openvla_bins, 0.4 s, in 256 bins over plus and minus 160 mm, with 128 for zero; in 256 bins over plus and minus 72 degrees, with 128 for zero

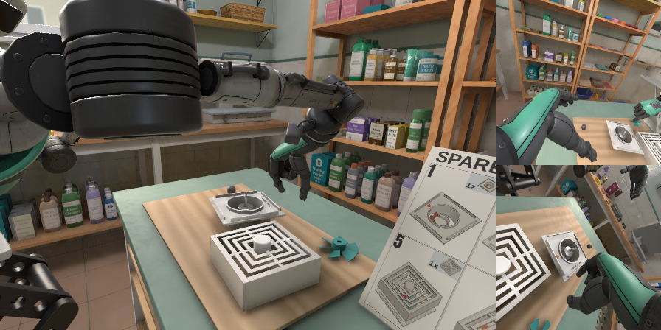R 93 54 589, 16 90 41, -70 -19 69, 25, tips 15 19 125, 15 75 125, 6 43 74, -10 40 66, -21 39 59. L -237 -198 803, 57 76 -32, -73 29 -62, 96, tips 15 12 123, 21 -106 124, 4 -106 125, -13 -107 122, -28 -104 102. Camera 338, 1 -96 -28

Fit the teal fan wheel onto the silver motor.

161 134 109 138 152 121 67 128 128 128 128 128 128 128 128 128 128 128 128 128 128 128 128 128 128 128 128 128 255 128 128 128 128 128 128 128 128 128 128 128 128 128 128 128
